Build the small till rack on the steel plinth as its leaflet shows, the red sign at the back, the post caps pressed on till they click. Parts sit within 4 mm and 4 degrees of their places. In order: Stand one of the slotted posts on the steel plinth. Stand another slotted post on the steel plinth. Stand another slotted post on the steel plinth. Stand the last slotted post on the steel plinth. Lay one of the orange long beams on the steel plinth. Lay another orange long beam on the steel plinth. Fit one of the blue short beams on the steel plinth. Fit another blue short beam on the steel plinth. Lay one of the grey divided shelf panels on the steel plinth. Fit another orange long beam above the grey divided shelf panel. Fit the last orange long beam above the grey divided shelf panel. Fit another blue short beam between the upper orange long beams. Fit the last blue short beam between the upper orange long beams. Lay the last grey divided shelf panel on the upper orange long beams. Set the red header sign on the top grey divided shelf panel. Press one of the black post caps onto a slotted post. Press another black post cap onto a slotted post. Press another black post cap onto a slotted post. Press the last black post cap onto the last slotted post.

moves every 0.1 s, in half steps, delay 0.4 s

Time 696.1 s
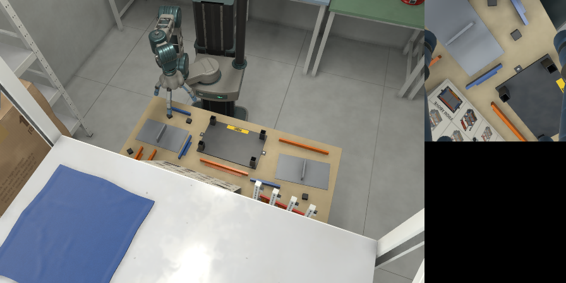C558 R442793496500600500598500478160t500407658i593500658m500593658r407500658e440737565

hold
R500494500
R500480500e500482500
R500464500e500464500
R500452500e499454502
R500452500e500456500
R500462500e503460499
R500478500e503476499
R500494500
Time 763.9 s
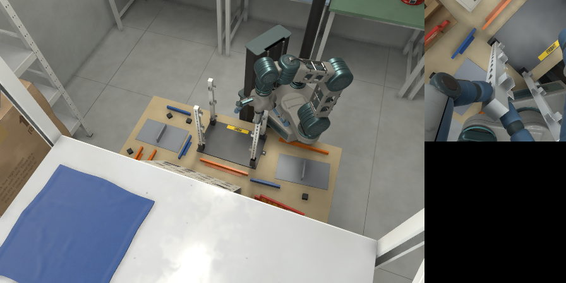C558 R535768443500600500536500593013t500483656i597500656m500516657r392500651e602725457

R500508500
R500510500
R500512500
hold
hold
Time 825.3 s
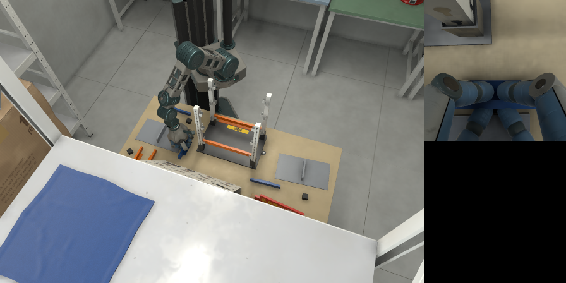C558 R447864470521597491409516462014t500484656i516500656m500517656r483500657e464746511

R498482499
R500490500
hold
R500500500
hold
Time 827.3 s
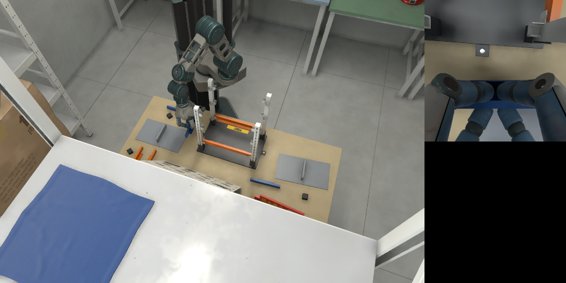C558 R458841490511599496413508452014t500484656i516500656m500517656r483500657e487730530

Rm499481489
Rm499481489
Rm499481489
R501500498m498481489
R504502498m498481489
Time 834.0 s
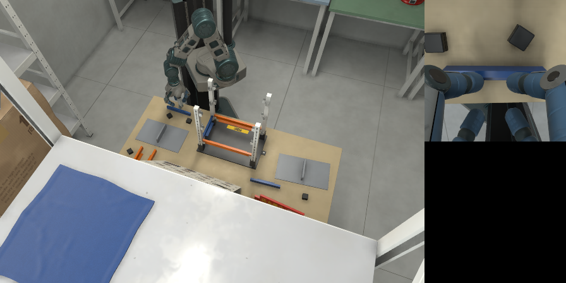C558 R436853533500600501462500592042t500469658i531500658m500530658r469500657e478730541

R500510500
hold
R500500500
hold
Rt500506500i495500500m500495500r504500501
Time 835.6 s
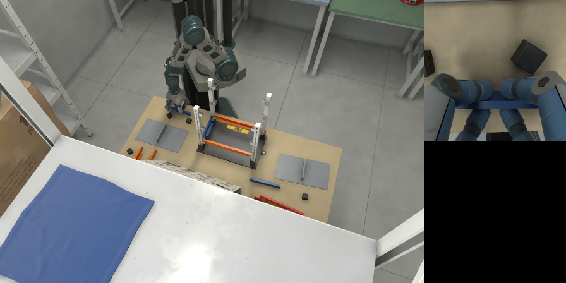C558 R435865531500600500462500593018t500483658i520500658m500520658r479500658e468735538

Rt500516492i482500489m500477488r522500488
Rt500516491i481500488m500477487r523500487
Rt500515492i482500489m500478488r522500488
hold
R500498500i483500490
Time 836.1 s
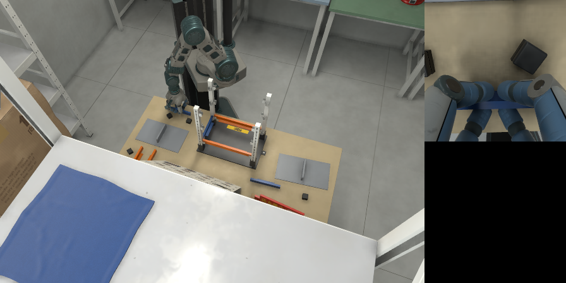C558 R435865531500600500462500593014t500485658i516500657m500518658r481500658e468735538

R500490500
R500482500
R500474500
R501470498
R501476498
R500484500
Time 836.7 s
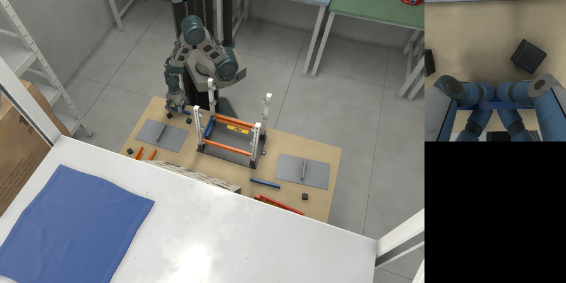C558 R435864531500600500462500593013t500486657i516500656m500517657r482500657e468735538

R499490502
hold
R500500500
hold
R499494497m499478488
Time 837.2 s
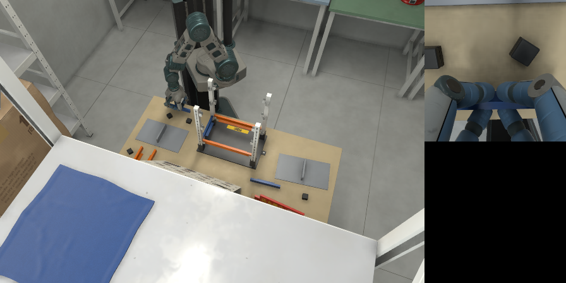C558 R435858530500600500462500593013t500486657i516500656m500517657r482500657e474732539

R506468487m499478488
R512436474m499478488
R519410467500498500500m498478488
R521396461m498478488
R523392458501496498500m498478488
R525390459m498478488r522500488
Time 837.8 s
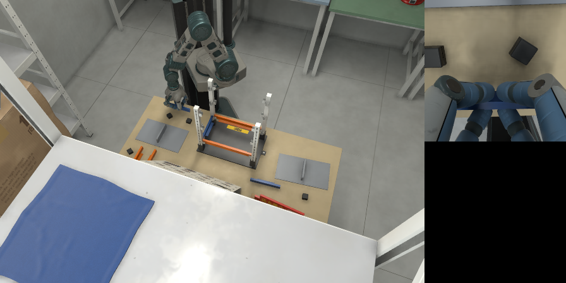C558 R436854529500600500463500593013t500486657i516500656m500517657r482500657e477730539

R525388459499496497500m498478488
R527388458499494497500m498478488
R529388459501494498500m498478488
R530388458501492498500m498478488
R534388460499490497500m498478488
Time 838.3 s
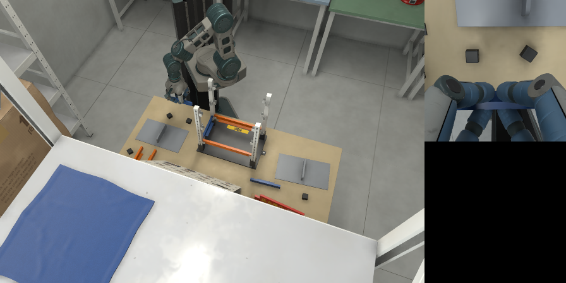C558 R441827519499600500461499592013t500486657i516500656m500517657r482500657e499725544

R535388461499488497500t499514493m498478488
R541390463501484498500t499514493m498478488
R550394464501478498500t499514493m498478488
R565400471501468498500t499514493m497478488
R574412482500458500500t499514493m497478488
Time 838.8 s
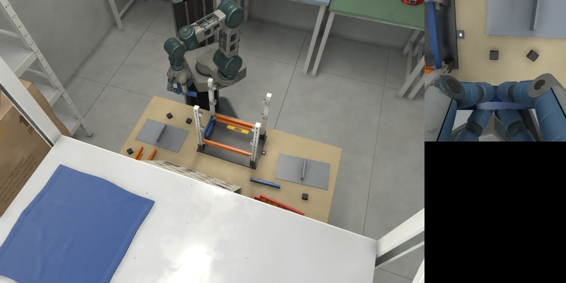C558 R450797508499600500455500589013t500486657i516500656m500517657r482500657e509725550

R589442492499444497500t499514493m497478488
R597472502501436498500t499514493m497478488
R598498504501430498500t499514493m497478488
R598516504501430498500t499514493m497478488
R596534492499434497500t499514493m497478488
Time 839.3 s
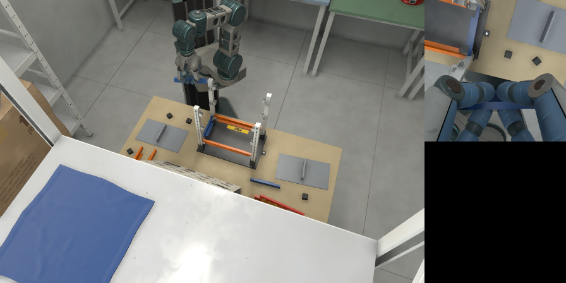C558 R465769500499600500434499575013t500486657i516500656m500517657r482500657e510725553

R594550473499440497500t499514493m497478488
R585570458501450498500t499514493i483500491m497478488
R576584450501462498500t499514493m497478488
R568594447498474499500t499514493m497478488
R563600448497480501500t499514493m497478488
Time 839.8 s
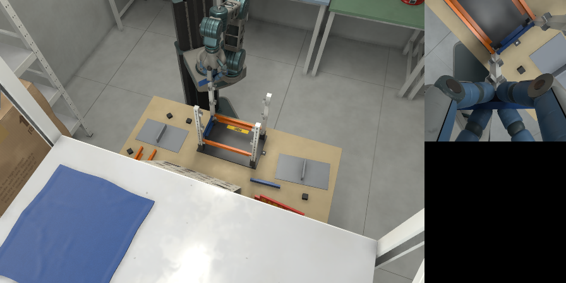C558 R491769500499600500403499523013t500486657i516500656m500517657r482500657e516726564

R558604448498484499500t499514493m497478488
R554604447498488499500t499514493m497478488
R551604448498490499500t499514493m497478488
R552600450497490498500t499514493m497478488
R543588456497492498500t499514493m497478488
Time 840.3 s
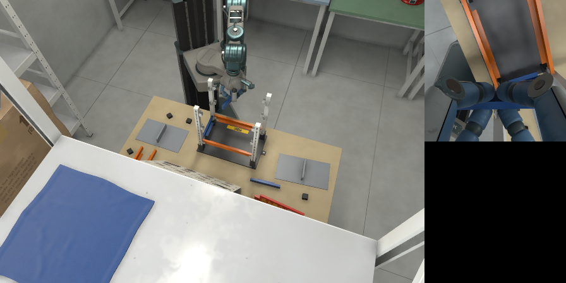C558 R511792488499600501401499490013t500486657i516500657m500517657r482500657e515725559

R533572464497494501500t499514493m496478488
R527562470497494501500t499514493m496478488
R526560472498494499500t499514493m496478488r523500487
R522552474498496499500t499514493i484500491m496478488
R520546477498496499500t499514493m496478488
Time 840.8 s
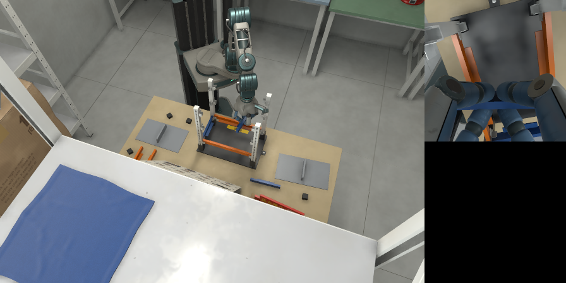C558 R525819475500600501402500480013t500486657i516500657m500517657r482500657e518727541

R518540480498496499500t499514493m496478488e515520474
R517536482498496499500t499514493m496478488
R512526489497496501500t499514493m496478488
R507516493t499514493m496478488
R503508495498498499500t499514492m496478487
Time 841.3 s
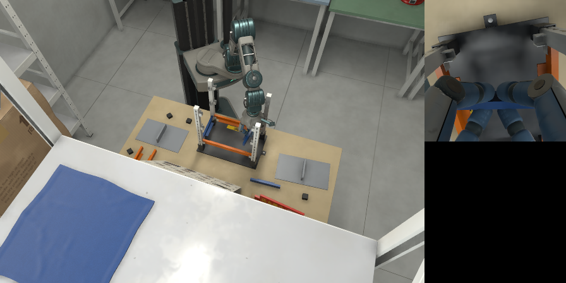C558 R532834468499600501403499475013t500486657i516500657m500517657r482500657e521732529

Rt499514492m496478487
Rt499514492m496478487
Rt499514493m496478488r522500488
Rt499514493m496478488
R503500499t499514493m496478487
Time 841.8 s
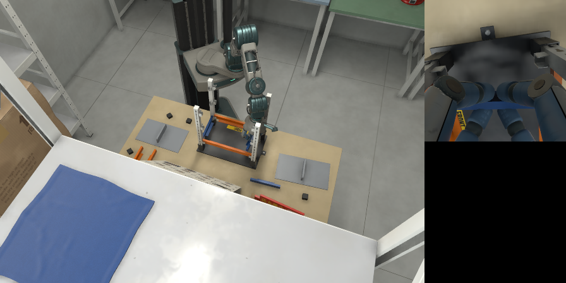C558 R535840465499600500404499472012t500486657i516500657m500517657r482500657e524736524

R508500498t499514493m496478488r523500487
R513500494498500499500t499514493m496478488
R515500495t499514493m496478488
R514500500t499514493m496478487
R512498503t499514493m496478487
R512498503t499514493m496478487
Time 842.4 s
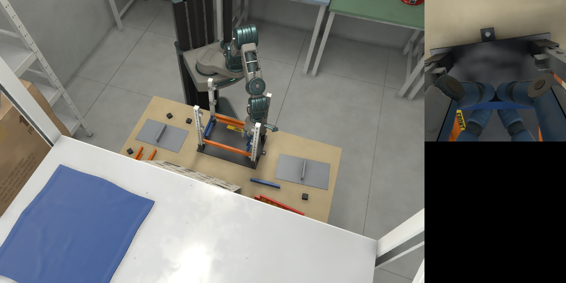C558 R536840464500600500404500472012t500486657i516500657m500517657r482500657e524736524

R511500502t499514492m496478487
R510504499500494500500t499514493m496478488
R512506496500486500500t499514493m496478488
R509506494500484500500t499514493m496478487r522500487
R506506494500486500500t499514493m496478488
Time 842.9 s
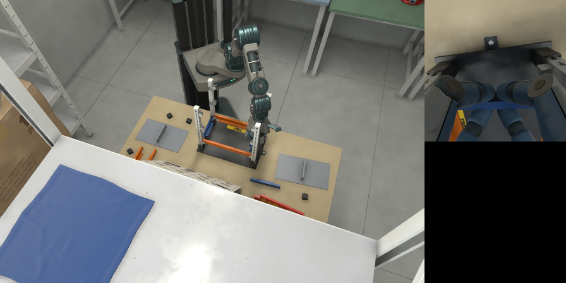C558 R539840464500600499404500472012t500486657i516500657m500517657r482500657e526736524

R501506496500490500500t499514493m496478488
R499508497t499514493m496478488
R498512499t499514493m496478488
R500516500t499514493i485500492m496478488
R500518500t499514493m496478488
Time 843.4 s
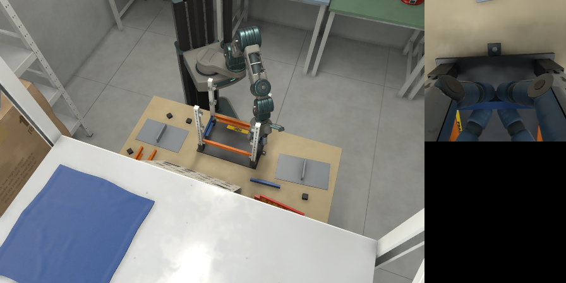C558 R542841463500600499407500463012t500486657i516500657m500517657r482500657e527737523

R500518500t499514493m495478488r523500487
R500512500t499514493m495478488
R500506500t499514493m495478488
R500504500t499514493m495478488
Rt499514493m495478488r522500488
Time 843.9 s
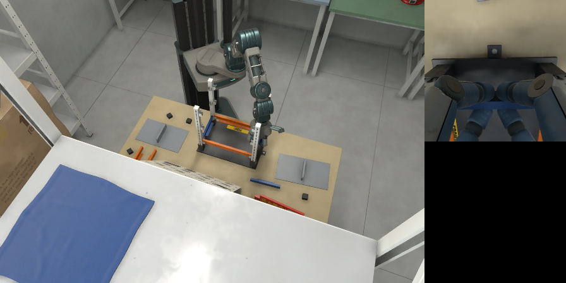C558 R542845463500600499408500461013t500486657i516500657m500517657r482500657e527739521

Rt499514493m495478488
Rt499514493m495478488
Rt499511495i488500494m497483491r517500491
R500502500t500504498i496500498m499494497r506500497
R500500500t500499500i501500500m500501500r499500500
Rt500497500i503500500m500503500r497500500
R500496500t500495500i505500500m500505500r495500500
R500484500t500484500i515500500m500514500r486500500
R500468500t500483499i516500500m500515499r484500499
R494450501t500489500i509500501m500508500r492500500
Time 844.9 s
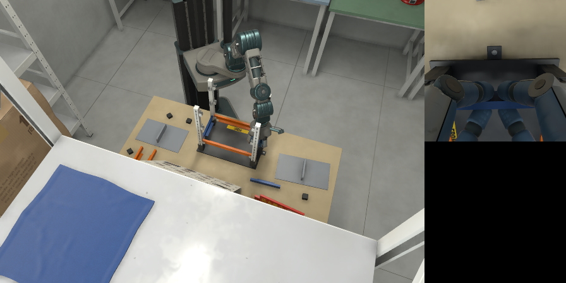C558 R542847463500600499408500461015t500484658i517500657m500519658r480500658e527739520

R491436503t500498500i503500500m500502500r499500500
R480428508i499500500m500498500r503500500
R468428512
R461434515503502499500
R458438516r501500500
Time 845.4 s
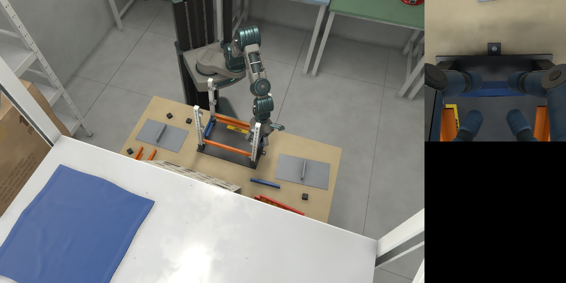C558 R541838463500600499408500461046t500467657i532500658m500532657r466500657e526737523

R452436519
R444428523
R433422525502502501500
R426418528502504501500
R421414529502504501500
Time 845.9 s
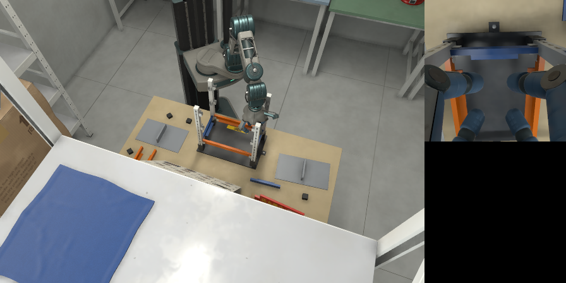C558 R532820467501600499408500461043t500469658i531500657m500531657r469500657e521730533

R414410529502506501500
R408412531503508502500
R406416529503512502500
R408424523503520499500
R409436519503530499500
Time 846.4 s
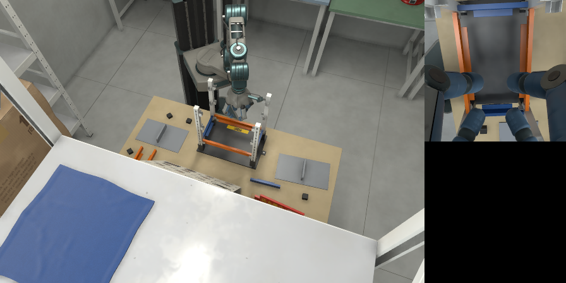C558 R513798474500600499407500464042t500469658i531500657m500531657r470500657e514725546

R406462515503544499500
R402488514502558501500
R404504516502562501500
R411512516500558500500
R412520517500556500500
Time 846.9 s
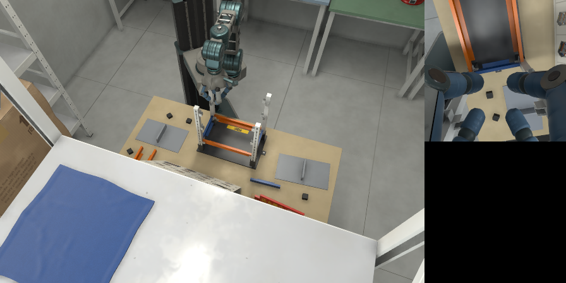C558 R488777481500600500402500482042t500469658i531500657m500531657r470500657e509724550

R407530521500556500500
R402544522500556500500
R400558521499554502500
R406572519499550502500
R411584516499546502500
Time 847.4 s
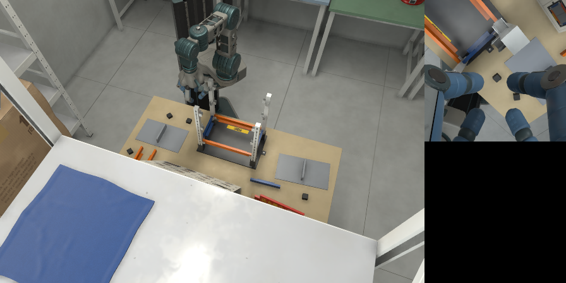C558 R463780486500600500407500536042t500469658i531500657m500531657r470500657e503724545

R416594512501538503500
R422600509501532503500
R430606504499526502500
R436610503499524502500
R440614501501520503500
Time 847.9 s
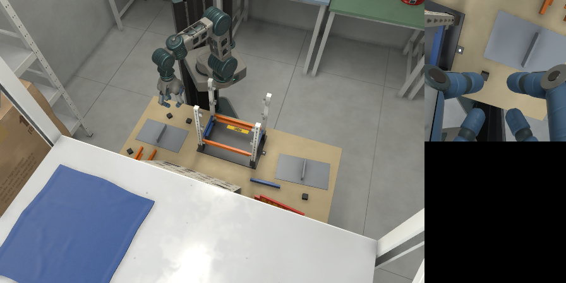C558 R438799491501600500434500575042t500469658i531500657m500531657r470500657e493725538

R443614499501518503500
R458596499499514502500
R469568499498512503500
R484536499
R496514499501502503500
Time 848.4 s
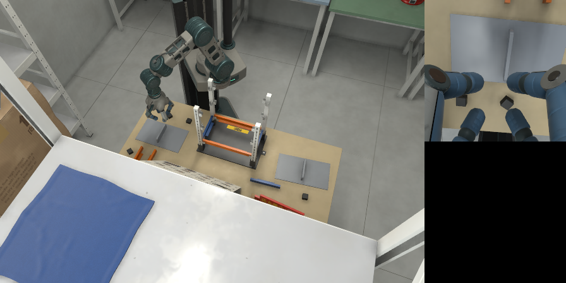C558 R420828492501600501453500588042t500469658i531500657m500531657r470500657e475729528

hold
hold
R501516498
R501536498
R501552498
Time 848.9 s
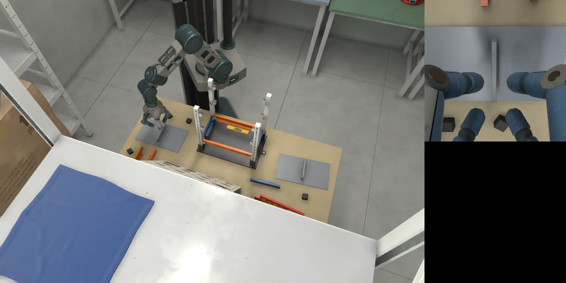C558 R414841492500600500460500592042t500469658i531500657m500531657r470500657e464734523

R500556500
R500554500
R500548500
R501540498
R500532500
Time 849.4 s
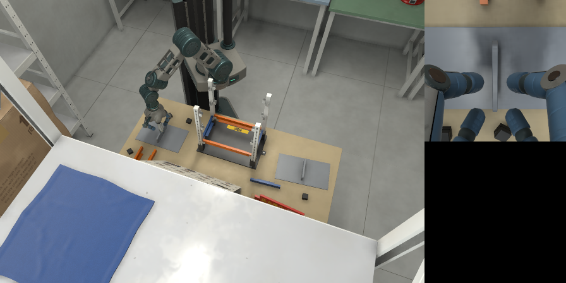C558 R414849491500600501460499592042t500469658i531500657m500531657r470500657e461736521

R500524500
R500516500
hold
hold
hold
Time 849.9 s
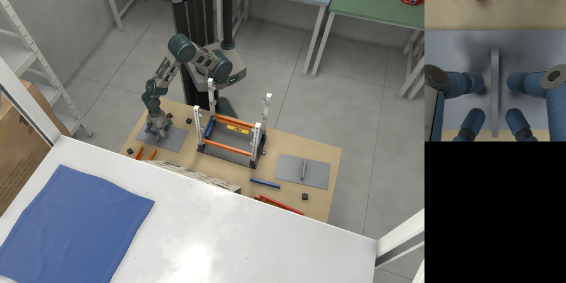C558 R414860491500600501460499592042t500469658i531500657m500531657r470500657e456742517

hold
Rt500505500i495500500m500495500r504500500
hold
Rt500505500i495500500r504500500
Rt500505500i495500500m500495500r504500500
Rt500505500i495500500m500495500r504500500
Rt500505500i495500500r504500500
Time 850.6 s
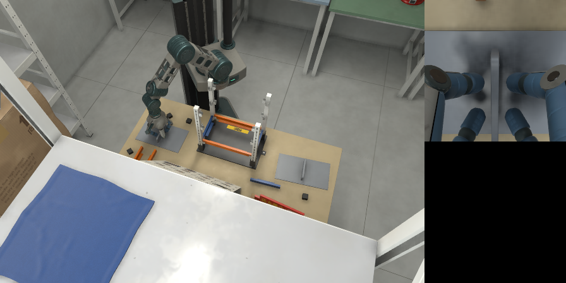C558 R414862491500600500460500592038t500471658i529500657m500529657r471500657e455743517

Rt500506500i495500500m500495500r504500500
Rt500505500i495500500m500495500r504500500
Rt500506500i495500500m500495500r504500500
Rt500501500i495500500m500495500r505500500
Ri495500500m500495500
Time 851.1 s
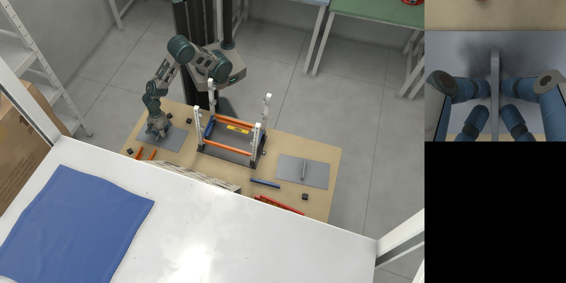C558 R414862491500600500460499592024t500479658i522500657m500522657r477500657e455743517

Ri500500499m500500499r505500500
Rt500503499i498500499m500498499r501500500
Rt500509496i489500495m500490495r509500495
Rt500515493i480500490m500481490r517500490
Rt500517491i475500486m500476486r523500486
Ri477500486
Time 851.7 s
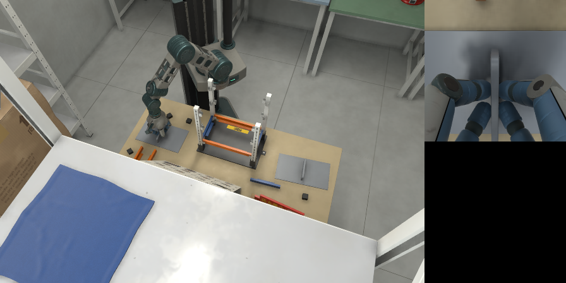C558 R414862491500600500460499592016t500482658i517500658m500517658r482500658e455743517

hold
R502494501
R502484501r520500488
R500474500
R500468500
R500468500
R500474500
R500484500
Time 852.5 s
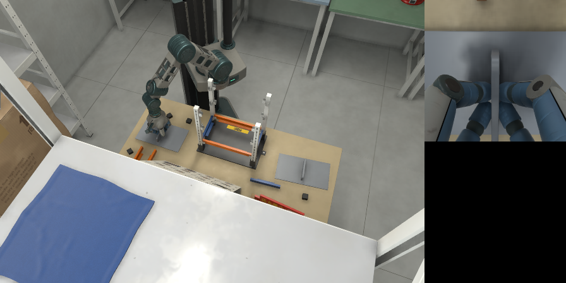C558 R414860491500600500460500592011t500485657i515500657m500515657r485500656e456742517

hold
hold
R500498500
hold
R500484500
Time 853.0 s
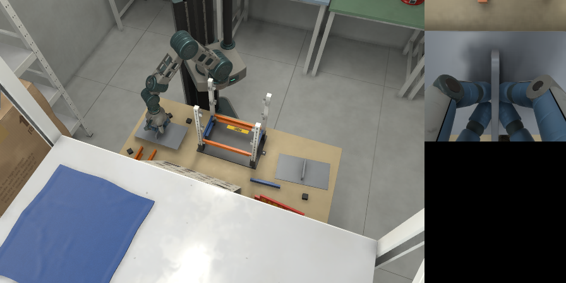C558 R414854491500600500460499592011t500485657i515500657m500515657r485500656e459739519

R500458500
R500432500
R502414501
R500404500
R500402500
R500402500
R500404500
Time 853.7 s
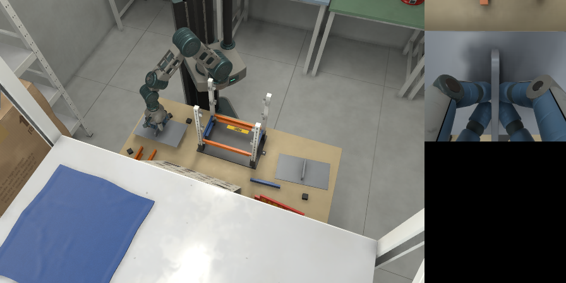C558 R414846491500600500460500592011t500485657i515500657m500515657r485500656e462736521

R500402500
R499402502
R499402502
R498402499
R498404499
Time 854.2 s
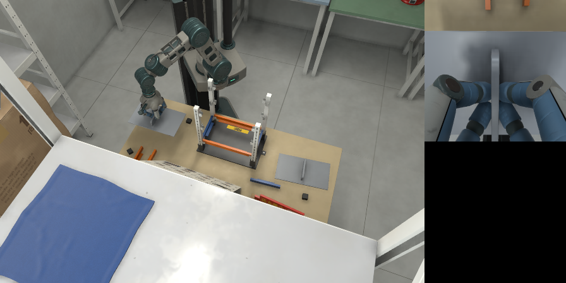C558 R415820491499600500460500592011t500485657i515500657m500515657r485500656e472729528

R500404500
R500402500
R500404500
R498416499
R499438502500500500500
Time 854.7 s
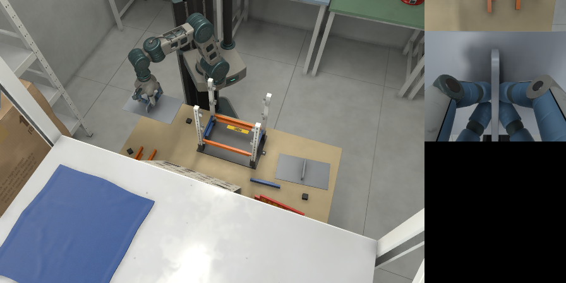C558 R414794492499600500460499592011t500485657i515500657m500515657r485500656e475727531

R501462498
hold
R497496501
hold
hold
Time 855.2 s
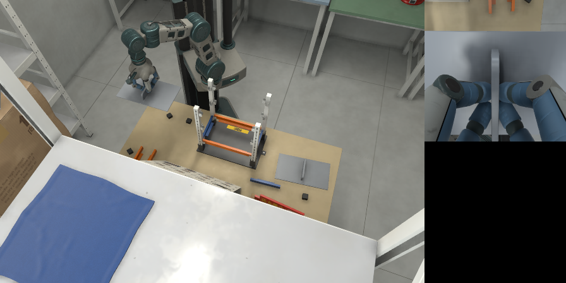C558 R414771492499600500460500592011t500485657i515500657m500515657r485500656e472726531

R508498496500498500500
R539496473500492500500
R597492437500482500500
R668488409500470500500
R727484405500462500500
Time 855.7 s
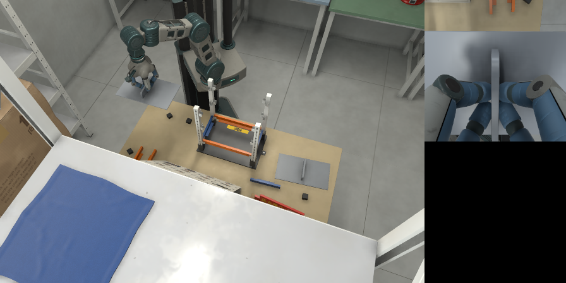C558 R414769491500600500460500592011t500485657i515500657m500515657r485500656e471726531

R767484429500456500500
R778484467500454500500e594496543
R756486503498458499500e574496551
R704488529498466499500e555498548
R637490532499476497500
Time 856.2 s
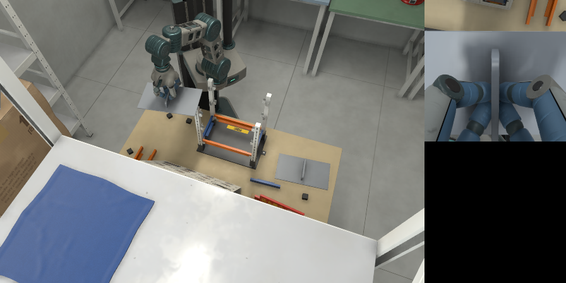C558 R447767474500600500442499581011t500485657i515500657m500515657r485500656e486726531

R569494519
R518498505501496496500i477500486m501479488
hold
hold
hold
